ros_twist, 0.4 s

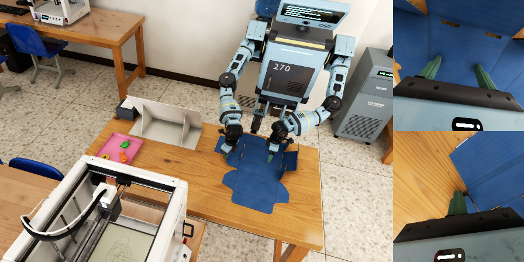R 570 -250 19, -1 -9 -100, -92 38 -2, 0. L 475 -4 15, 0 0 -100, 100 -5 0, 79. Base. Camera 1653 -191 1219, -71 -16 -69, -27 96 6

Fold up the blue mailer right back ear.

right_twist: {linear: {x: 0.003, y: 0.045, z: 0.083}, angular: {x: 0.02, y: -0.09, z: 0.12}}
right_gripper: {position: 0.000}
left_twist: {linear: {x: 0.000, y: 0.000, z: 0.000}, angular: {x: 0.00, y: 0.00, z: 0.00}}
left_gripper: {position: 0.080}
cmd_vel: {linear: {x: 0.000, y: 0.000}, angular: {z: 0.000}}
